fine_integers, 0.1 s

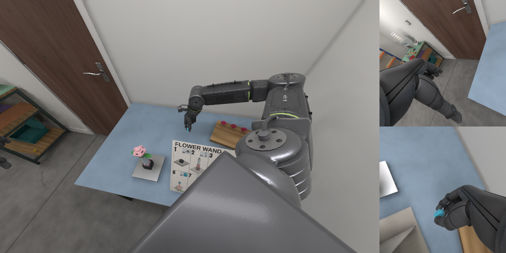R 399 -334 212, -39 35 -85, 79 -35 -51, 8, tips 12 30 104, 21 52 105, 4 49 105, -9 36 47, -18 35 43. L 575 197 425, 0 0 -100, -100 0 0, 81, tips 13 10 103, 18 -89 104, 3 -90 105, -11 -90 102, -24 -88 86. Base. Head -44 51. Camera 108 -54 742, 44 -44 -78, -70 -72 0
39905,-33365,21224,-22163,-13723,2139,802,1247,3010,10431,2052,5229,10539,439,4914,10512,-878,3593,4691,-1843,3545,4286,57495,19659,42523,22225,-22202,-54,8060,1271,1036,10330,1771,-8908,10424,336,-8959,10523,-1051,-9008,10211,-2365,-8792,8571,0,0,0,-7738,8973

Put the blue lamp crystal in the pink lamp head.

43005,-26909,23203,-19880,-17721,1421,0,1329,4217,10031,1906,4484,10319,441,4318,10247,-894,3607,4662,-1811,3550,4296,57496,19677,42506,22220,-22203,-32,8060,1271,1036,10330,1771,-8908,10424,336,-8959,10523,-1051,-9008,10211,-2365,-8792,8571,2,-2,3,-7736,8973
